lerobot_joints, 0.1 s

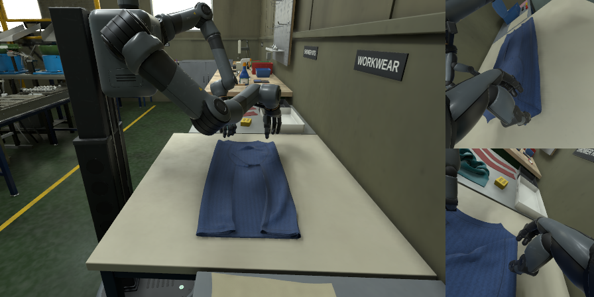R joints 42 14 -53 83 43 -58 -2, 566 107 885, -1 0 -100, 48 88 0, 48, tips 17 15 124, 26 79 125, 6 79 125, -15 79 121. L joints 103 68 -148 113 -153 -14 -134, 374 221 858, 0 0 -100, -28 96 0, 48, tips 17 -15 124, 26 -79 125, 6 -79 124, -15 -79 121. Torso joints 730. Base. Camera 252 -954 1268, 9 92 -39, 99 -10 -1
{"right_j1.pos": 41.6, "right_j2.pos": 14.4, "right_j3.pos": -52.5, "right_j4.pos": 83.1, "right_j5.pos": 43.3, "right_j6.pos": -58.5, "right_j7.pos": -2.2, "right_grip.pos": 50, "right_thumb_x.pos": 16.7, "right_thumb_y.pos": 14.8, "right_thumb_z.pos": 123.5, "right_index_x.pos": 26.4, "right_index_y.pos": 78.6, "right_index_z.pos": 124.7, "right_middle_x.pos": 5.6, "right_middle_y.pos": 79.5, "right_middle_z.pos": 125.0, "right_ring_x.pos": -15.5, "right_ring_y.pos": 79.3, "right_ring_z.pos": 121.2, "left_j1.pos": 102.8, "left_j2.pos": 67.6, "left_j3.pos": -147.6, "left_j4.pos": 113.4, "left_j5.pos": -152.8, "left_j6.pos": -14.1, "left_j7.pos": -133.7, "left_grip.pos": 50, "left_thumb_x.pos": 16.7, "left_thumb_y.pos": -14.9, "left_thumb_z.pos": 123.7, "left_index_x.pos": 26.5, "left_index_y.pos": -79.1, "left_index_z.pos": 124.7, "left_middle_x.pos": 5.6, "left_middle_y.pos": -79.1, "left_middle_z.pos": 124.4, "left_ring_x.pos": -15.5, "left_ring_y.pos": -78.9, "left_ring_z.pos": 120.6, "t1.pos": 730.2, "forward.pos": 0.0, "left.pos": 0.0, "turn_left.pos": 0.0}

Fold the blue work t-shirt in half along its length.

{"right_j1.pos": 46.0, "right_j2.pos": 9.7, "right_j3.pos": -53.8, "right_j4.pos": 74.5, "right_j5.pos": 48.0, "right_j6.pos": -55.6, "right_j7.pos": -8.9, "right_grip.pos": 49, "right_thumb_x.pos": 16.8, "right_thumb_y.pos": 14.5, "right_thumb_z.pos": 123.5, "right_index_x.pos": 26.8, "right_index_y.pos": 78.6, "right_index_z.pos": 124.7, "right_middle_x.pos": 5.6, "right_middle_y.pos": 79.5, "right_middle_z.pos": 125.0, "right_ring_x.pos": -15.9, "right_ring_y.pos": 79.4, "right_ring_z.pos": 121.2, "left_j1.pos": 102.7, "left_j2.pos": 64.9, "left_j3.pos": -146.8, "left_j4.pos": 112.1, "left_j5.pos": -159.8, "left_j6.pos": -17.1, "left_j7.pos": -130.3, "left_grip.pos": 49, "left_thumb_x.pos": 16.8, "left_thumb_y.pos": -14.7, "left_thumb_z.pos": 123.7, "left_index_x.pos": 26.8, "left_index_y.pos": -79.1, "left_index_z.pos": 124.7, "left_middle_x.pos": 5.6, "left_middle_y.pos": -79.1, "left_middle_z.pos": 124.3, "left_ring_x.pos": -15.8, "left_ring_y.pos": -79.0, "left_ring_z.pos": 120.6, "t1.pos": 730.8, "forward.pos": 0.0, "left.pos": 0.0, "turn_left.pos": 0.0}
